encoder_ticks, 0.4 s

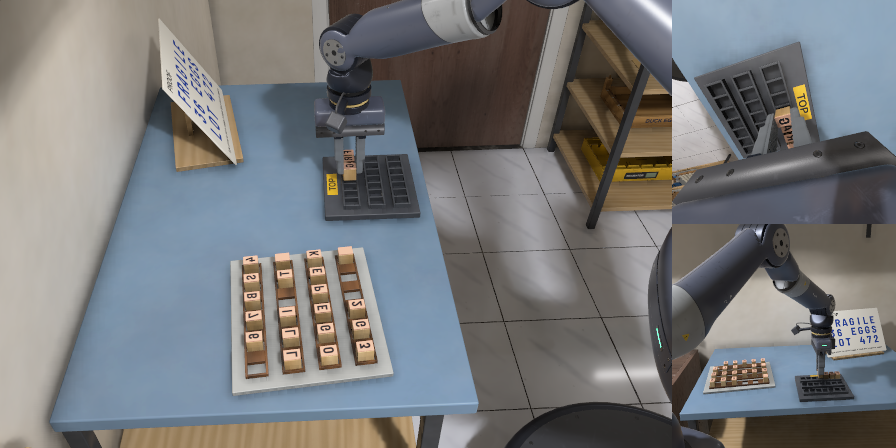R joints 18 69 48 0 63 52, 642 -194 55, -1 0 -100, 94 34 -1, 21. Torso joints 549. Camera 406 643 698, 22 -71 -67, -96 -29 -1
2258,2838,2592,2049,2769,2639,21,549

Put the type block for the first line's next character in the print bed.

2258,2852,2591,2049,2756,2639,11,549
